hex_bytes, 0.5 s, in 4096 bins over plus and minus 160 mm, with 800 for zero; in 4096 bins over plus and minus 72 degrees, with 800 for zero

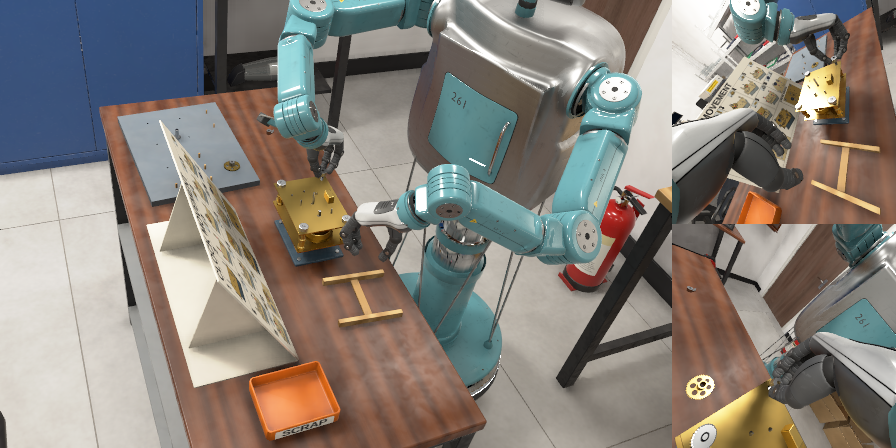R 83 908 1142, 5 100 3, 66 -5 75, 10, tips 15 33 124, 24 59 125, 6 59 125. L 168 861 864, 0 100 0, 92 0 -39, 33, tips 16 -23 124, 21 -71 126, 4 -71 126. Base. Camera 1892, 8 68 73, 99 -12 0

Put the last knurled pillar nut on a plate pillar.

7F07F8802800800800FFF8037F180A8008008007F77E77EE800800800800800800A5B800800800800800800800800800800800800
